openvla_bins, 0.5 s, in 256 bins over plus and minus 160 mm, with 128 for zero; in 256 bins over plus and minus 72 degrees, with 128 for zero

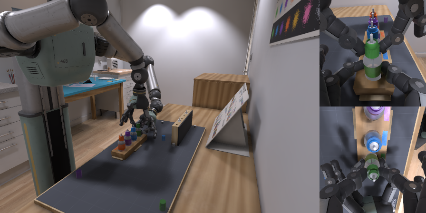R -102 85 868, -6 95 31, -96 -15 26, 14, tips 0 -16 144, 23 78 144, 0 15 146, -23 79 145. L -100 122 887, -35 52 -78, -92 -1 40, 21, tips 0 20 144, 23 -77 145, 0 -19 146, -23 -78 144. Base. Camera 440, 2 -96 -29

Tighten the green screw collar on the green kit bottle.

127 128 128 128 139 132 0 128 128 128 128 128 128 128 128 128 128 128 128 128 128 128 128 128 128 14 128 128 128 128 128 128 128 128 128 128 128 128 128 128 128
